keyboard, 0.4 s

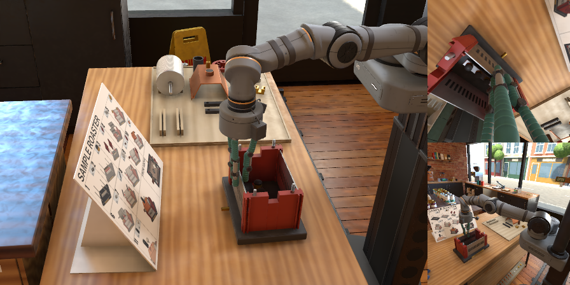R 75 764 1027, 1 100 -1, -99 1 -14, 20. Base. Camera 877, 1 54 84, 100 -2 0

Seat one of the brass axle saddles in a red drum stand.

> r43 w10 e1
